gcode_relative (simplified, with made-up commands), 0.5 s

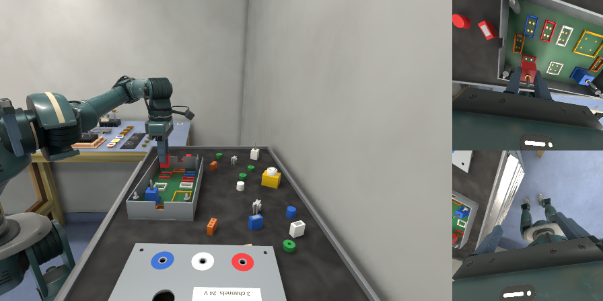R 284 52 1300, 0 0 -100, 0 -100 0, 110. L 199 449 1161, 0 0 -100, 69 -72 0, 26. Base. Camera 799 80 1457, -63 69 -37, 73 68 3

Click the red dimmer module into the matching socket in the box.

T2 G91 G1 X0.7 Y-1.0 Z-24.5 A0.0 B0.0 C0.0 S14.2
